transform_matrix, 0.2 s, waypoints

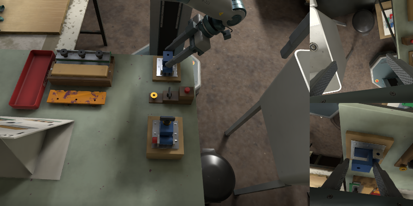R 418 3 868, 4 -60 -80, 100 7 0, 62. L 572 337 1095, 0 0 -100, 0 -100 0, 128. Base. Camera 938 -27 1451, -48 -1 -88, -9 100 4
right matrix: -0.058 0.998 0.040 0.418 0.795 0.070 -0.603 0.003 -0.604 -0.003 -0.797 0.868; gripper: 0.062
left matrix: 1.000 0.001 -0.002 0.572 0.001 -1.000 -0.001 0.337 -0.002 0.001 -1.000 1.095; gripper: 0.128
base: 0.000 0.000 0.000

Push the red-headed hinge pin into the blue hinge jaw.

right matrix: -0.044 0.998 0.041 0.418 0.794 0.060 -0.605 0.002 -0.607 0.006 -0.795 0.880
left matrix: 1.000 0.001 -0.001 0.571 0.001 -1.000 0.000 0.336 -0.001 0.000 -1.000 1.096
